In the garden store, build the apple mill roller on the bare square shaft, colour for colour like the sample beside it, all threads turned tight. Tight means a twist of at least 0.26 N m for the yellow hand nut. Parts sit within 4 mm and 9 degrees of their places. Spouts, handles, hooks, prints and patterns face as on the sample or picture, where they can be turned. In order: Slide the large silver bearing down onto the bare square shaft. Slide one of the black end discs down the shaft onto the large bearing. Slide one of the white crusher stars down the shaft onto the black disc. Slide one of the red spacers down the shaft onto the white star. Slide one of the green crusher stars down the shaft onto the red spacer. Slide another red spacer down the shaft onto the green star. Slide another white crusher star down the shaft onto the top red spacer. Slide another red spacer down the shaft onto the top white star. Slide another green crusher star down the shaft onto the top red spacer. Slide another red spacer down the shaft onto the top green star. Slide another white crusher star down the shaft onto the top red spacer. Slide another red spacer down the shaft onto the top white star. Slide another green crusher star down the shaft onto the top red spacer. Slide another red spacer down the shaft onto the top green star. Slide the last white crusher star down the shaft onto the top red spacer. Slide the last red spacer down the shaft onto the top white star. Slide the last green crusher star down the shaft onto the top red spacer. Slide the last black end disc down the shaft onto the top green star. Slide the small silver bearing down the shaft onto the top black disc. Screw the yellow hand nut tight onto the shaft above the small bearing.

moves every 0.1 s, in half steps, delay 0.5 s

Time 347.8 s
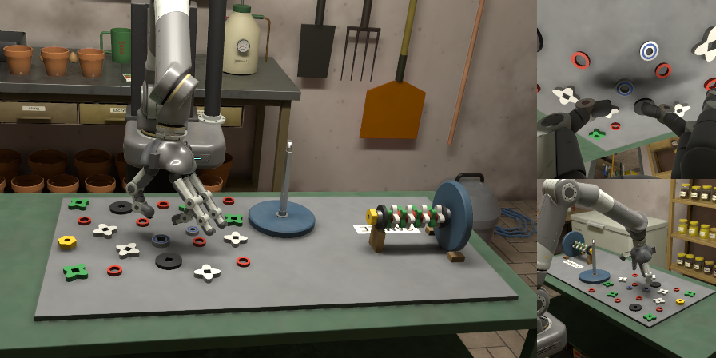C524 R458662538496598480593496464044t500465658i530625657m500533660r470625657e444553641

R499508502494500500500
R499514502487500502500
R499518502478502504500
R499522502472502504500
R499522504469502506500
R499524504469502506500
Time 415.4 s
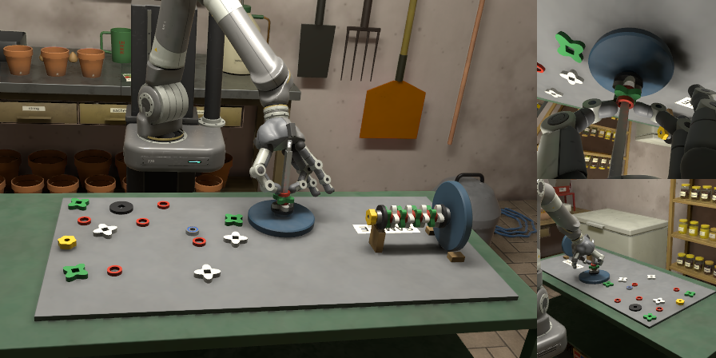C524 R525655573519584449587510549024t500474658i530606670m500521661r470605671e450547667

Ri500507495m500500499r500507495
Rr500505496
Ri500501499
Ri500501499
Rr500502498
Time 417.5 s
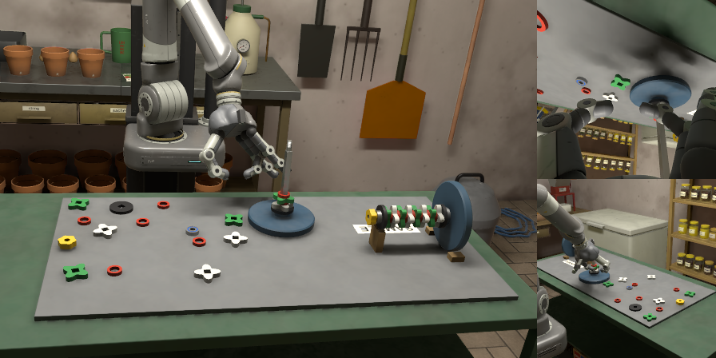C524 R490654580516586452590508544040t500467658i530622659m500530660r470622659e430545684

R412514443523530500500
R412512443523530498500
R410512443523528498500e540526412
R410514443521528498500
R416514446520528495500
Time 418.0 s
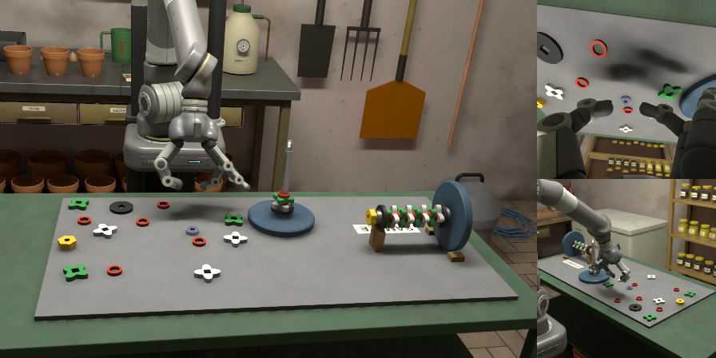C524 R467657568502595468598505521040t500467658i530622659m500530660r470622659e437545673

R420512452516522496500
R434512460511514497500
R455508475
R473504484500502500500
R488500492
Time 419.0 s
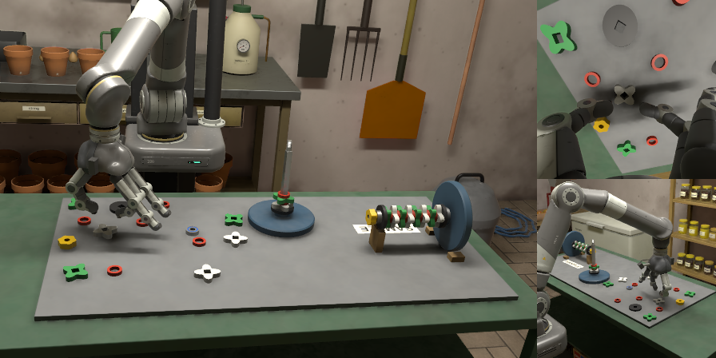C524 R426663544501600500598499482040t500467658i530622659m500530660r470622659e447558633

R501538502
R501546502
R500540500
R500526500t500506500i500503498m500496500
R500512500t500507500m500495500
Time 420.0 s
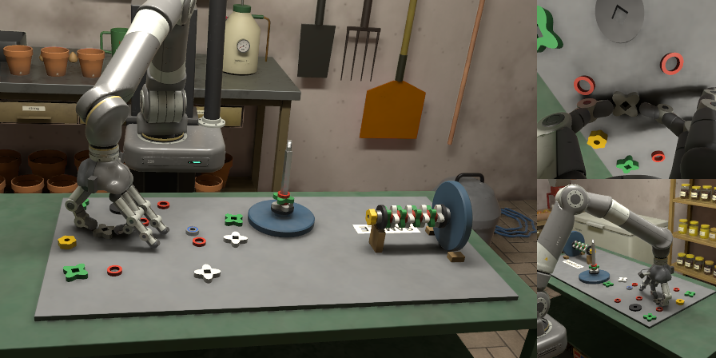C524 R427674544500600500598500482035t500470658i530623658m500529660r470622659e448561629

R500498500i500493506r500493506
R500490500t500504498i500492506r500491507
R504478501i500492506r500491506
R515458506t500504499i500492506m500495499r500493505
R528440510502496501500i500492505r500494504
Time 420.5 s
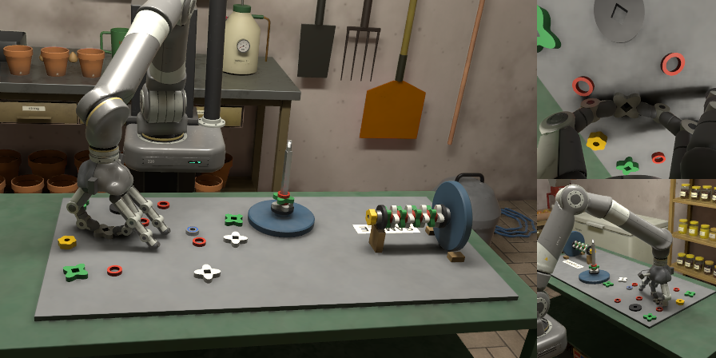C524 R427674544500600500598500482030t500472658i530624657m500526660r470622660e448561629

R549432518502486501500i500492505r500493504
R568434524500474500500i500493504r500496502
R577438529500466500500i500493504m500496498r500497501e509478548
R579444529502464501500r500497502
R579448529502464501500i500496502r500496502
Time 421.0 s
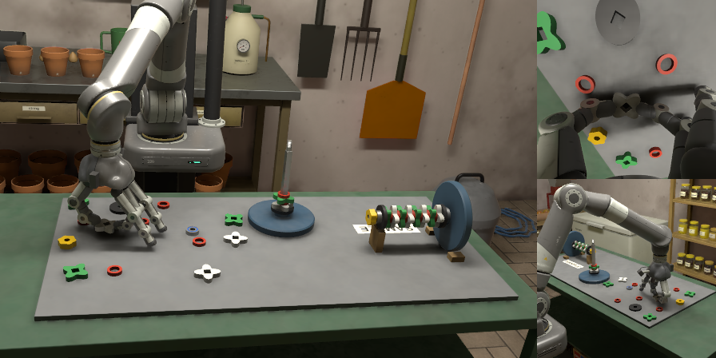C524 R428670544500600500598500482029t500472658i530612667m500525660r470610668e447559632

R581450530502462501500
R581450530500462500500r500499500
R581452528501464498500r500499500
R581452528502464499500
R581452530502462501500
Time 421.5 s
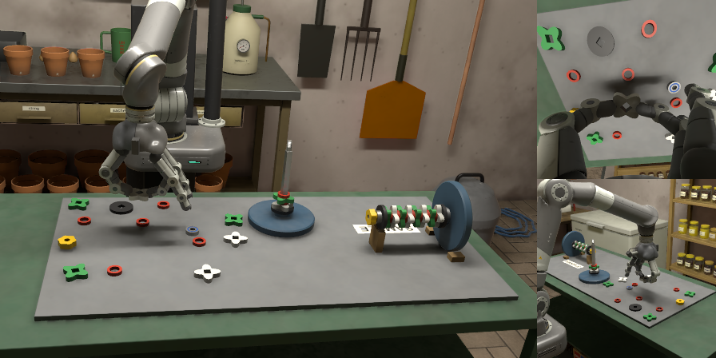C524 R448650551500600500599500510029t500472658i530601674m500525660r470603673e449552647

R583452530500462500500
R583452530500464500500
R583454528502464499500
R584456526502462499500
R586458527500462500500
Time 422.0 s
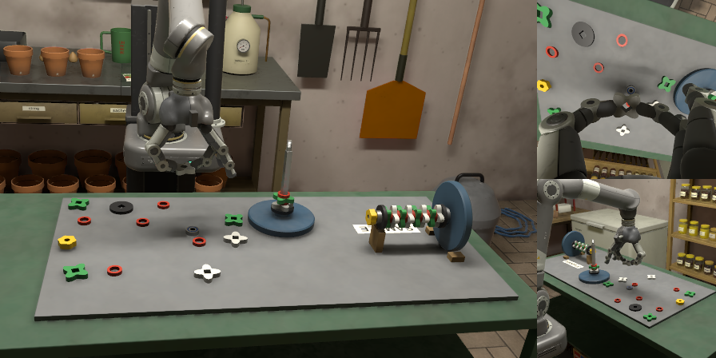C524 R471637560500600500589500545029t500472658i530599674m500525660r470599674e449549655

R588462528500464500500
R591470524502464501500
R592478520500466500500
R585492516501474498500e539514486
R571502512501484498500
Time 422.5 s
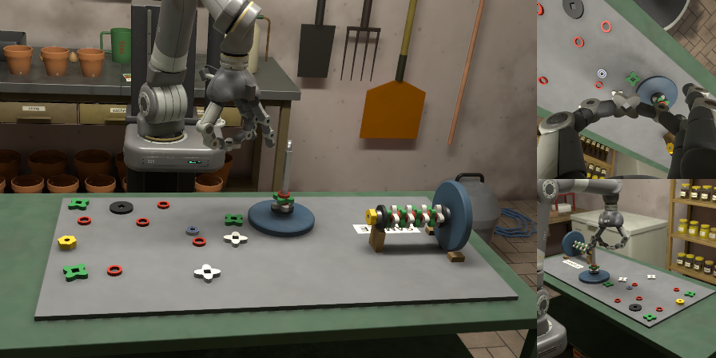C524 R494623568500600500567500574029t500472658i530599674m500525660r470599674e452549657

R549510504
R527510500500498500500
R511506499
hold
hold
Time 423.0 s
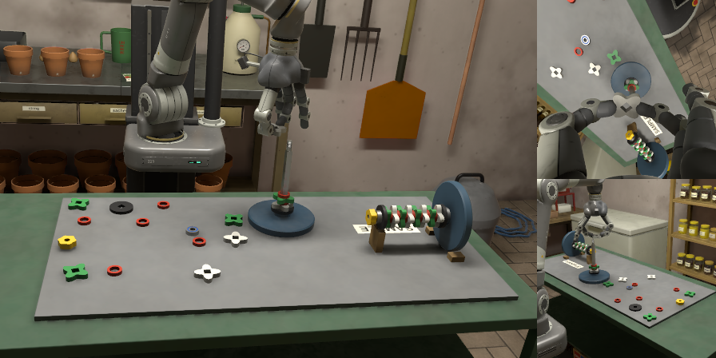C524 R517617573499600500543500590029t500472658i530599674m500525660r470599674e460552654

R498498499
hold
hold
R499506498t500503498i500501499m500496499r500501499
R497512497i500503498m500497499r500503499
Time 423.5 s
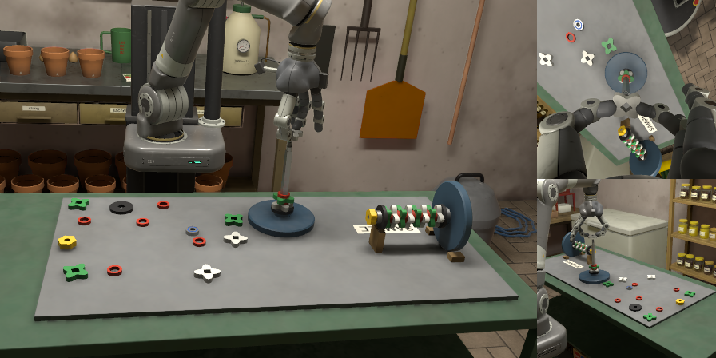C524 R524619574499600500540500592029t500472658i530599674m500525660r470599674e464554652

R498516499t500502499i500504498r500504498
R500516500i500505497r500505498
R500520500i500505497r500504498
R498526499i500504498r500504498
R500528500i500503498m500498499r500503498
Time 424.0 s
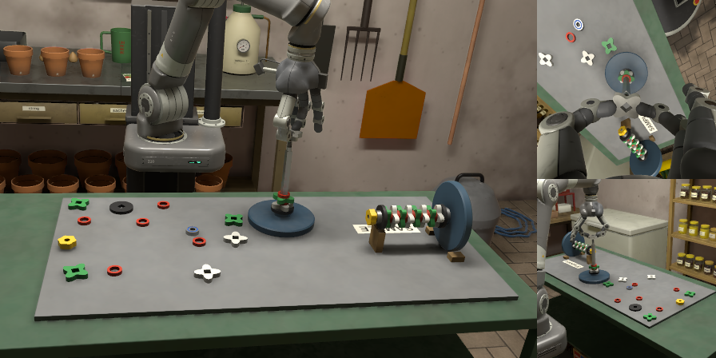C524 R524620573499600500540500592029t500472658i530600674m500525660r470600674e464554652

R499530502499502496500i500503499
R500532500492500483500i500502499r500502498
R498536501487500471500
R496542501485500466500i500501499r500502499
R498548501485500466500
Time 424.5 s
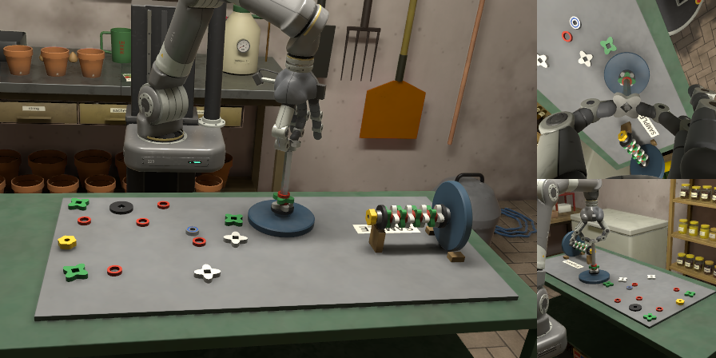C524 R524626573499600500540500592029t500472658i530607670m500525660r470606671e464554651

R498548501485500465500
R498548501485500465500
R499546502485500465500
R499540502485500466500
R498538501489500480500
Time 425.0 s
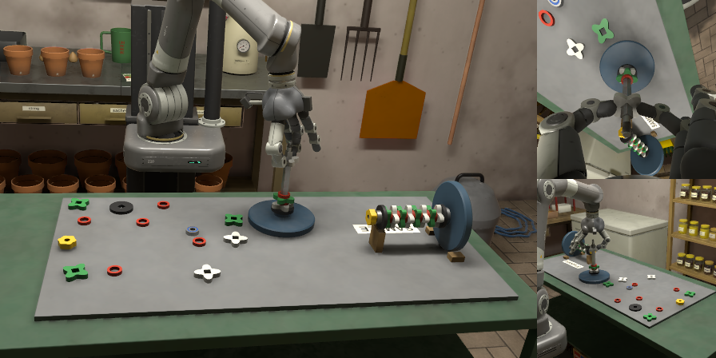C524 R524638573523597490541500591030t500472658i530610668m500526660r470610668e453549660

R498540499
R498532499
R498520499t500501499m500497499
R500510500t500501500m500499500
R500506500t500499500m500501500
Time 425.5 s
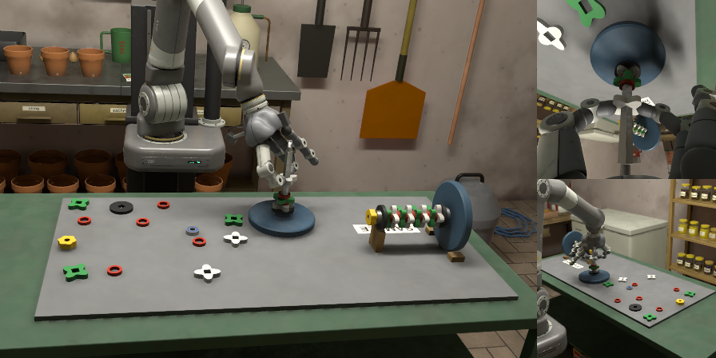C524 R524648573549585478541500591031t500472658i530610668m500526660r470610668e446547665

Rt500498500m500502500
Rt500497500m500503500
hold
Rt500498500m500501500
Ri500506495r500506495
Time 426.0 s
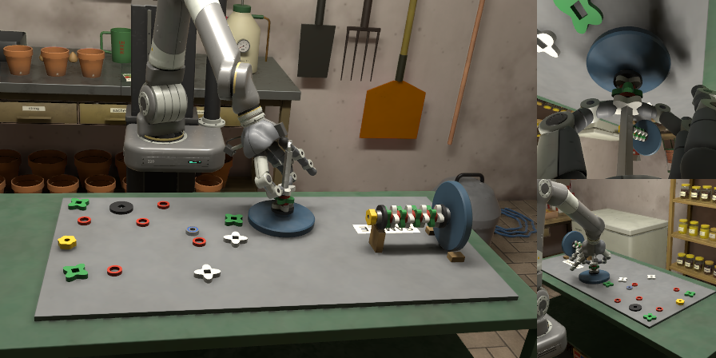C524 R524655573549584478541500591032t500472657i530610668m500527660r470610668e447547663

Ri500510492r500510492
Ri500511492r500511491
Rr500508494
Ri500505496r500505496
Ri500503498r500503498
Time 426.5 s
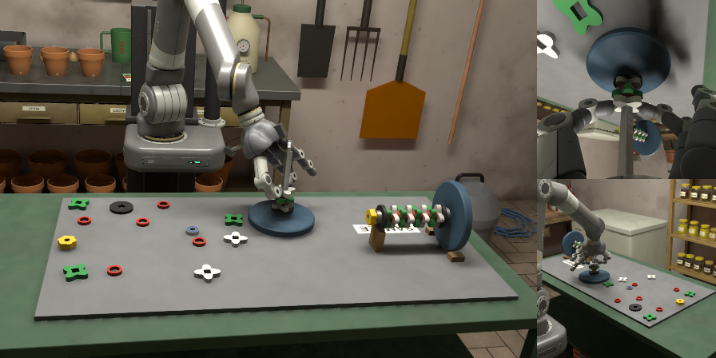C524 R524655573549584478541500591037t500469657i530611667m500530660r470611667e447547663

hold
R496490501r500501499
R488482505
R465482513
R438490520501504502500t500502501m500498500
R420500518505514510500t500502500i500499501m500496499r500499501
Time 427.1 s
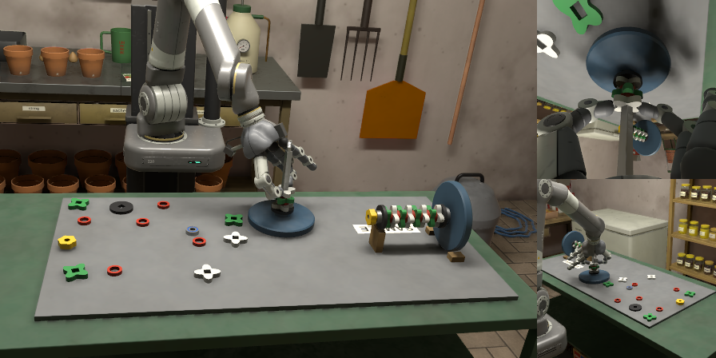C524 R524655573549584478541500591037t500469657i530623658m500530660r470623658e447547663

R415508513510522517500i500500499m500498500r500501500
R444508507508516515500t500503499i500499501m500495498r500498502
Rt500501500i500501499m500501500r500501500
Rm500501500
Rt500499501m500502501
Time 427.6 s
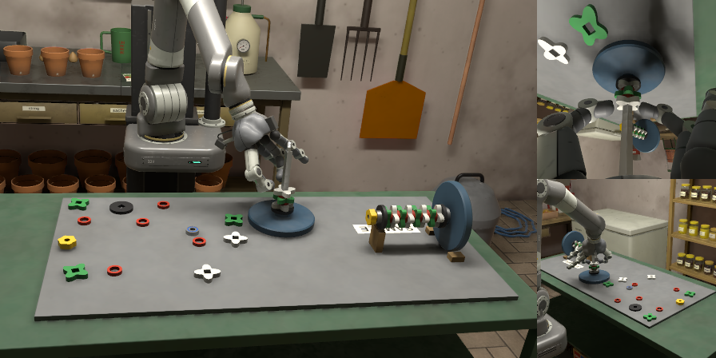C524 R517651576549584477542500591037t500469657i530625657m500529660r470624657e442546669

Ri500502498
R494502498502502501500
R480508498505506504500
R459514497508510507500
R438518497514516510500
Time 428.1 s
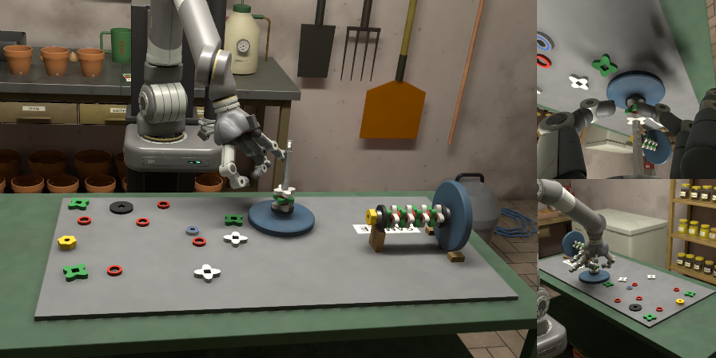C524 R504653578539589477551500586032t500471658i530624658m500526659r470625657e439545673

R420522497518522516500
R404524499520526518500
R393526502521528521500
R388524505522530523500
R393518509521532523500
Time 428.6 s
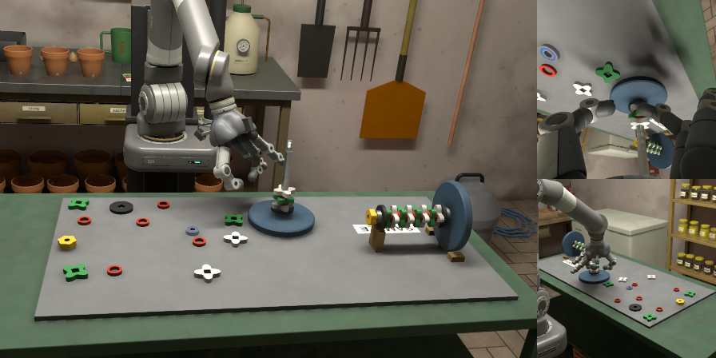C524 R498655577534592479556498583033t500471658i530623659m500527660r470624658e439545672

R403512511517530521500
R418508511513526518500e491500487
R439506509511518514500
R452506507509514511500
R476502503
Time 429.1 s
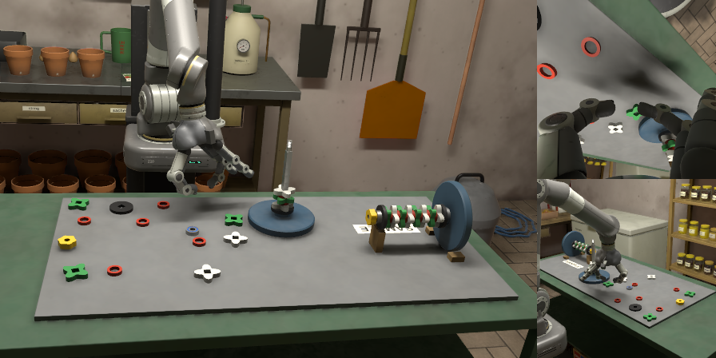C524 R473661578516598490574495567033t500471658i530623659m500527660r470624658e439546669

R498500501501502502500
hold
hold
R500510500
R502522501
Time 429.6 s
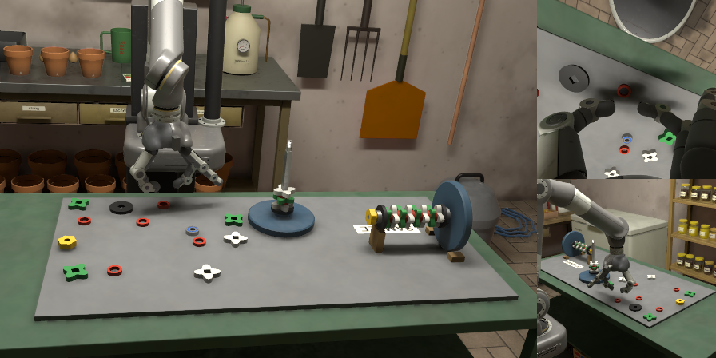C524 R453663581501600500587499550033t500471658i530623659m500527660r470624658e438546666

R501538502
R501548502
R502542501
R500526500t500505500i500502498m500496500
R499512502m500495500
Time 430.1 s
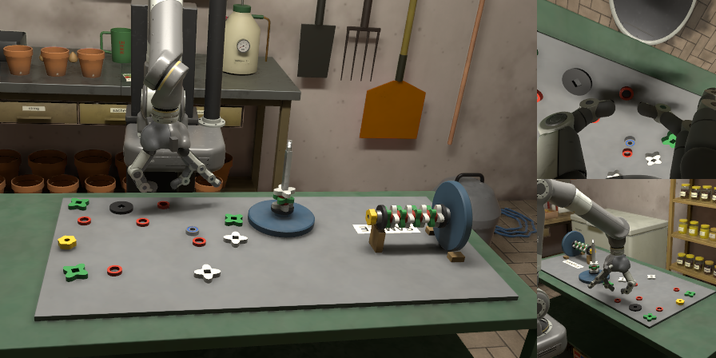C524 R452665581500600500587500549033t500471658i530623659m500527660r470624658e438546665

Rt500505500m500495500
R500500500t500503500m500495500
Rt500499499m500499499
Rt500500498i500501499m500496498r500499501
Rt500502498i500497503m500494497r500495504
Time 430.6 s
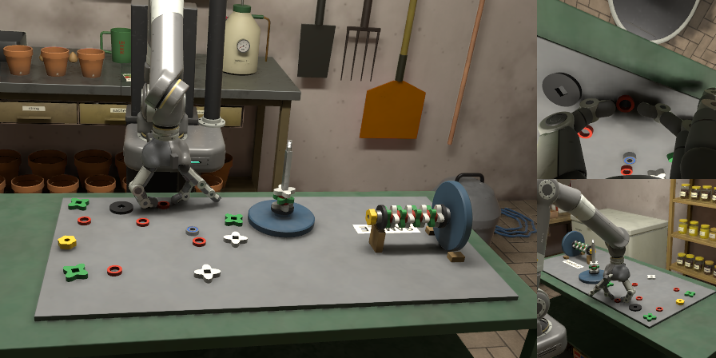C524 R453674581500600500587500549032t500471658i530623659m500526660r470624658e439547660

R500498500t500503498i500493506r500491507
R500490500i500491507r500492506
R502476499t500503499i500494505m500496499r500492506
R513456499r500492505
R527438500i500498501r500492505
R550426500r500493504
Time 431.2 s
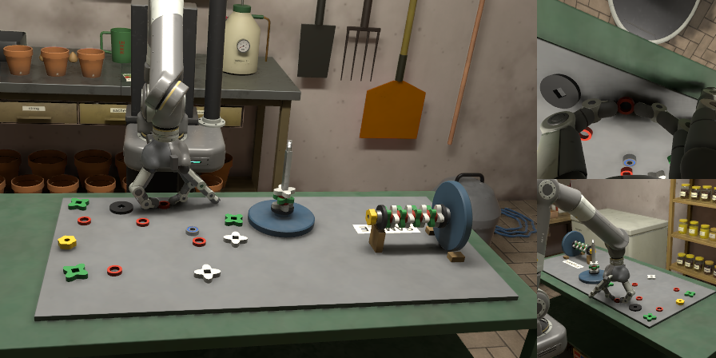C524 R453675581500600500587500549024t500474657i530620661m500521659r470620661e439547660

R566424501r500493504
R577426499i500504497r500495503
R582428499r500498501
R586430498500498500500i500506496
R588432498i500506496r500501499
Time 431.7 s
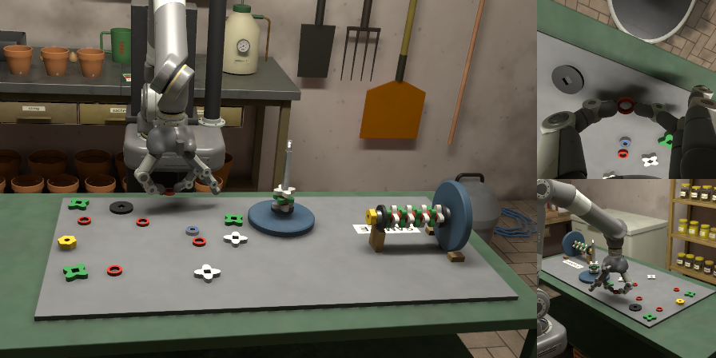C524 R457663581500600500587500549023t500475657i530609669m500521660r470608669e439546665

R588436498r500502499
R588436496
R591438495
R592440493
R593446489
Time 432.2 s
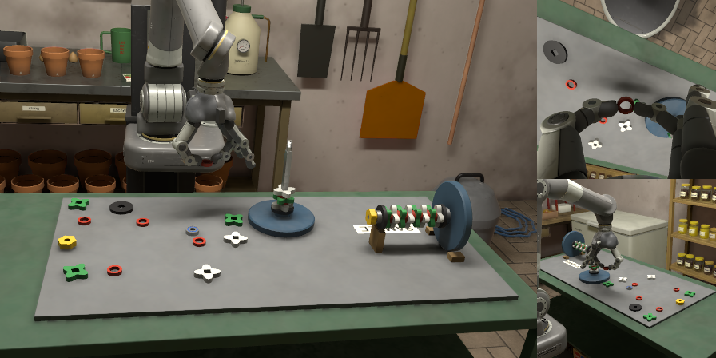C524 R482641581500600499587501550023t500475657i530610669m500521660r470603672e441546668

R594454484
R583470478
R569486476
R548498478
R527504485
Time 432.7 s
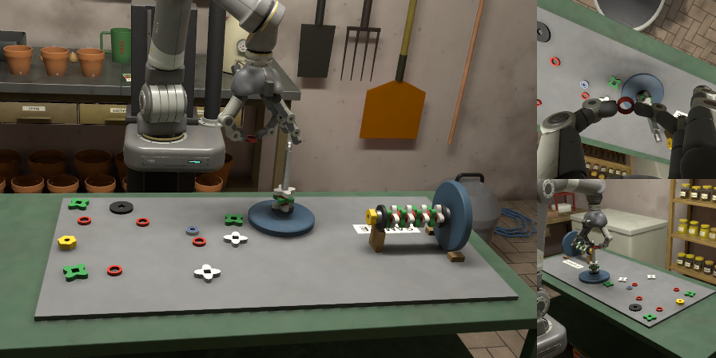C524 R505625580500600500587501550023t500475657i530613667m500521660r470605671e446547661

R510502493
hold
hold
hold
R499504498
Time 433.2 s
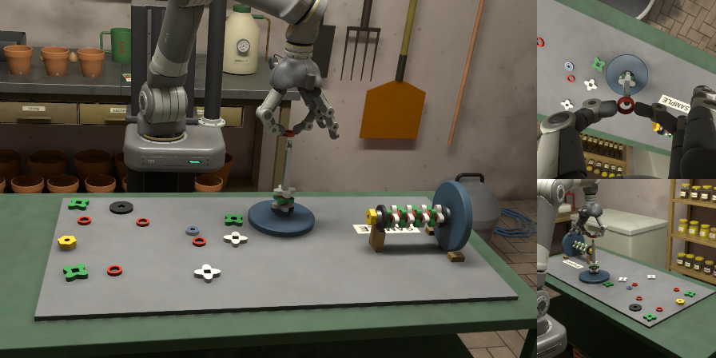C524 R524619574499600500587501550023t500475657i530613667m500521660r470605671e457553648

R499510498
R499514498
R498518499
R500522500
R500526500
R500528500
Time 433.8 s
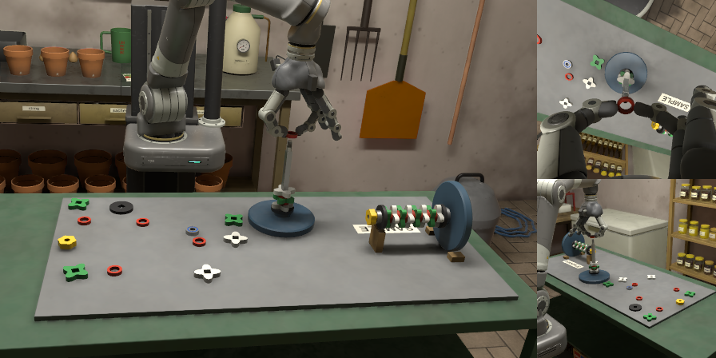C524 R524620574500600500587500550023t500475657i530613667m500521660r470605671e458554647

R500530500498500499500
R499532502486500492500
R497536503473500484500
R494542505468500480500t500502500i500501499r500501500
R498550501468500480500
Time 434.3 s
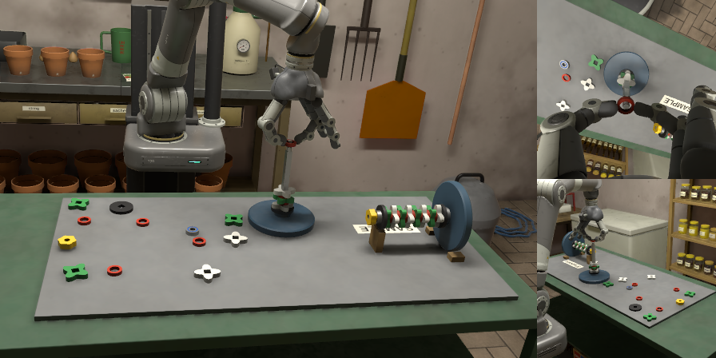C524 R524626573500600500587500550023t500475657i530613667m500521660r470605671e458554646

R498552501466500482500
R496550501466500482500
R496546501466500480500r500500499
R496540501468500480500
R498530501481500488500
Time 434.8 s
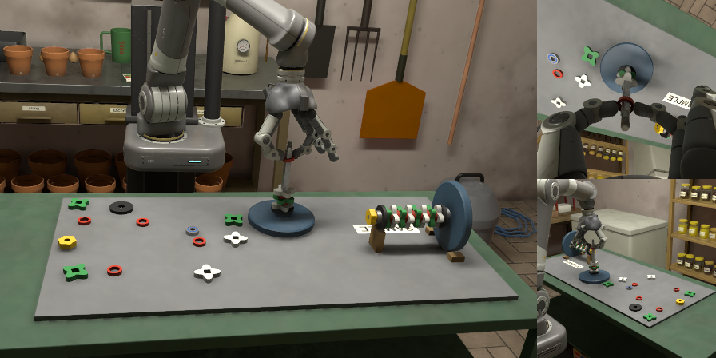C524 R524637573511598481587500550022t500475657i530612667m500520659r470606671e450548659

R498522501
R498514499
R498508499i500503498m500498500
Rt500501500i500501499m500499500
R499504498t500499500i500501500m500501500
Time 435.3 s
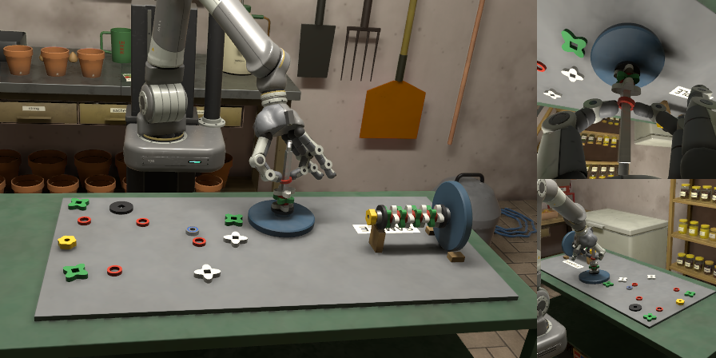C524 R524649573526585454587500549021t500476658i530610669m500521659r470605671e445546669

Rt500497500i500499501m500502500
Rt500496500m500503499
Rt500496500m500503499
Rt500497500
Ri500504497m500502500r500504498
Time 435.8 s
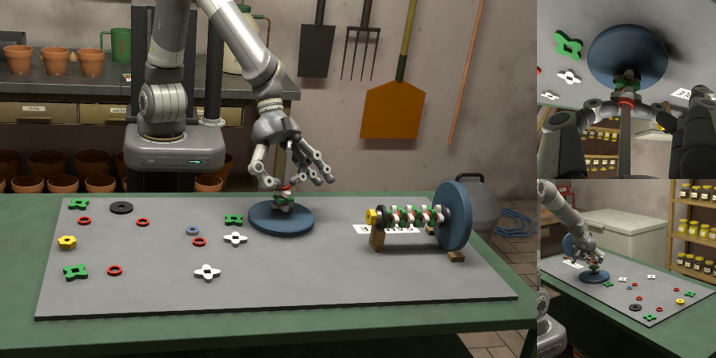C524 R524652573526584453587500549022t500476658i530611668m500521660r470606670e445546668

Ri500509493m500502501r500511493
Ri500509493r500514490
Ri500510492r500512491
Ri500507494r500509493
hold
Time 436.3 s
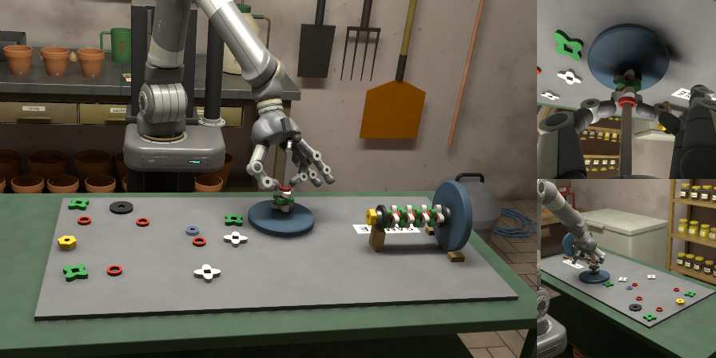C524 R524652573526584453587500549030t500472658i530610669m500525659r470606670e446546668

R499498502t500496500i500502498m500504500
R496490505i500503497r500501499
R492484512
R481482530
R465486542i500504496
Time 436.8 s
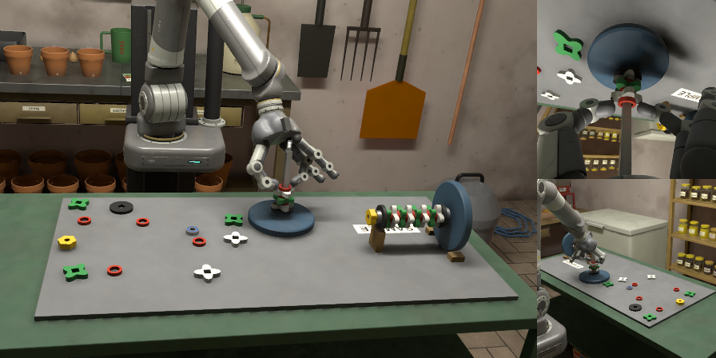C524 R524652573526584453587500549032t500471658i530622659m500526660r470622659e446546668

R442490529
R422496502500500500500
R411498476
R407498461
R407500448502500501500
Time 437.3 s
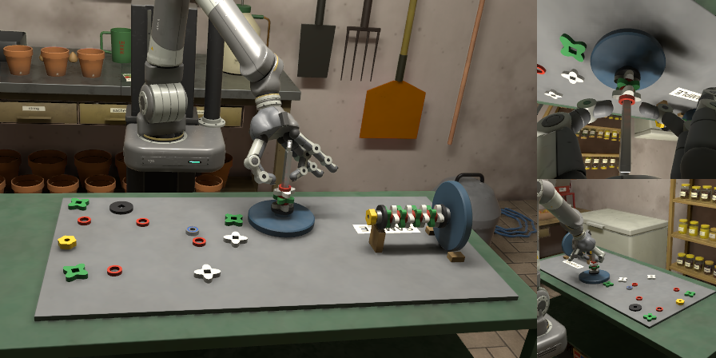C524 R522649577527584453587500549039t500467658i530622660m500530660r470624657e443545673

R408504442503500503500
R412506437508502507500
R415508434512502508500
R419512429516502509500
R419512427518502511500
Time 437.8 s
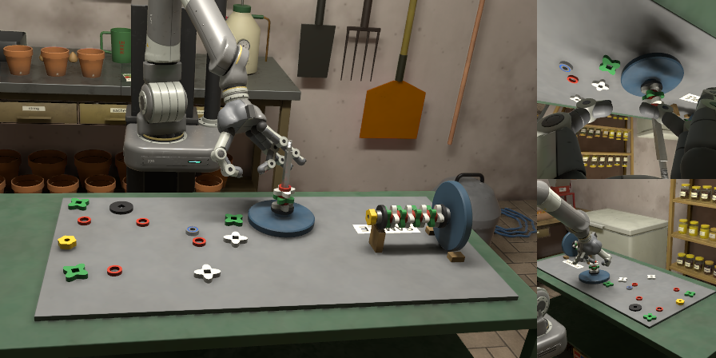C524 R498647574527584453587500550040t500467658i530622659m500530660r470624657e435545683

R422514425518502511500
R424516426516502511500
R424516424516502511500
R427516423516502511500
R427518423516502509500
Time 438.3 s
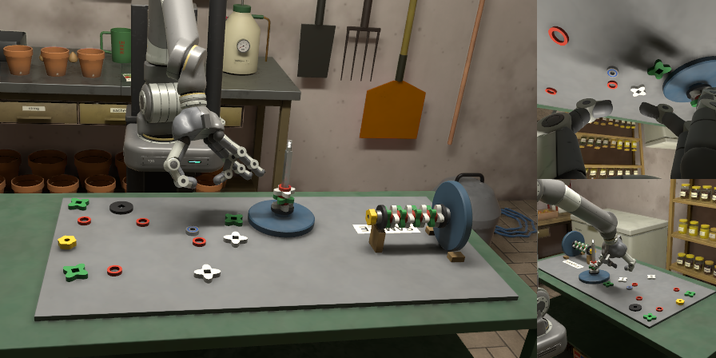C524 R474650556522590462587499549040t500467658i530622659m500530660r470624657e439546667

R429520423516502509500
R429520421516502511500
R429520421516502511500
R432520424516502509500
R438518428514502508500
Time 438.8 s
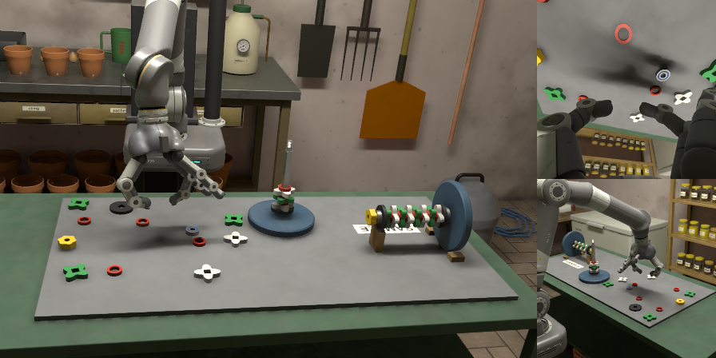C524 R453654535512597478588500548040t500467658i530622659m500530660r470624657e443554640

R444516434510502507500
R449514439507500506500
R461510453503500503500
R475508470
R487502486
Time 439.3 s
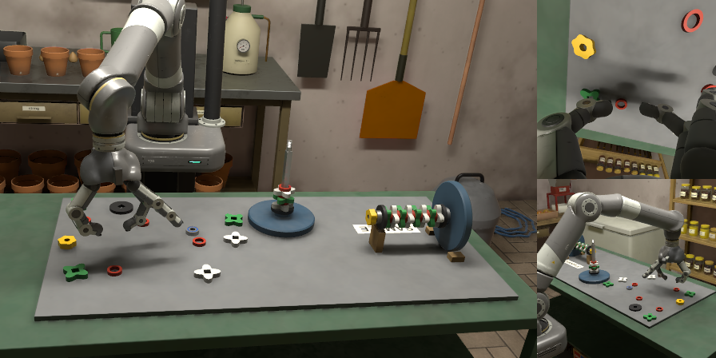C524 R435659517504600493589499546040t500467658i530622659m500530660r470624657e442569617

hold
hold
hold
hold
R502510501
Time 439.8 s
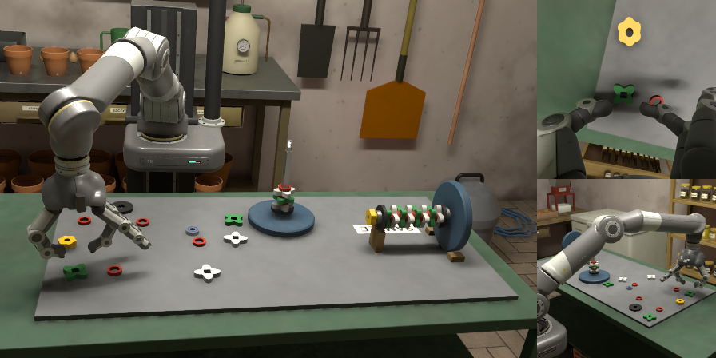C524 R422663503500600501589499546040t500467658i530622659m500530660r470624657e436589600

R502522501
R502538501500502500500
R502548501e511506497
R501540502
R500524500t500505500i500503497m500496500
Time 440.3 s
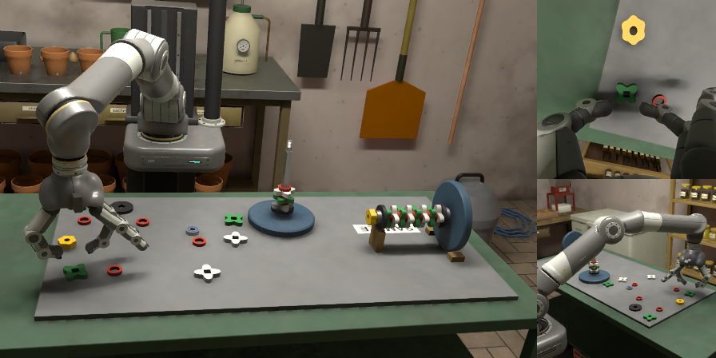C524 R422663502500600500589500546040t500467658i530622659m500530660r470624657e436589600

R498510501t500506500m500495500
R498504499m500495500
R500500500t500504500i500503497m500495500
Rt500499500m500499500
R500500500i500503497m500497499r500499501
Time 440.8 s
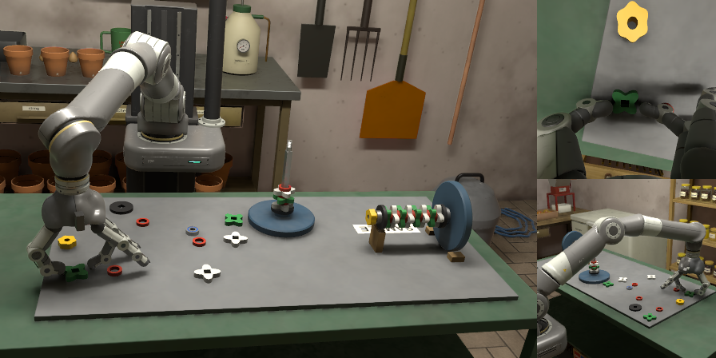C524 R423674502500600500589500545040t500467658i530622659m500530660r470624657e437590599

Rt500501498i500499501m500495497r500494505
R500498500t500502499i500495504r500493506
R500490500t500504499i500493505m500496499r500492506
R501478502i500494505r500492506
R509462511t500503499i500494504r500492506
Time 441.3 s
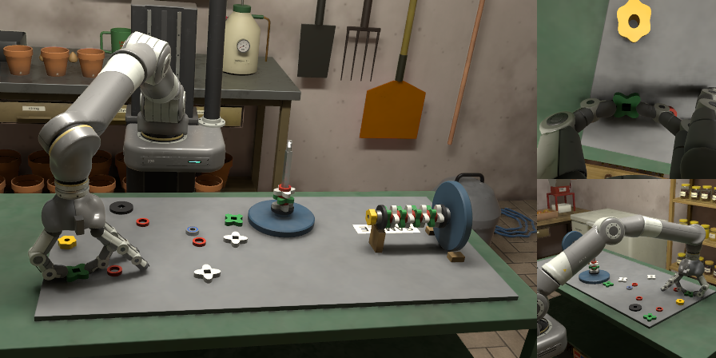C524 R422674502500600500589500545030t500472658i530621661m500526660r470624657e437590599

R522448525t500503499i500494504r500492505
R539444545i500496502r500492505
R551444561500502500500i500497502r500493504
R559450569i500496502m500495499r500495503
R562456572502502501500t500504499i500495503r500496502
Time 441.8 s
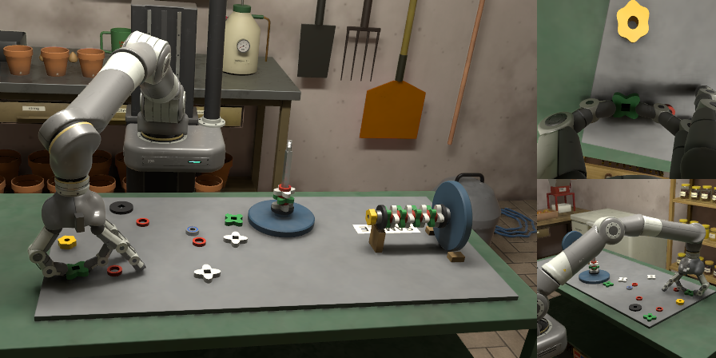C524 R422672502500600500589500545030t500471658i530614666m500524660r470615664e437589599

R564462575502504501500r500496502
R565466577i500496502m500495498
R566466575502502501500
R566466575
R566466575502502501500i500498501
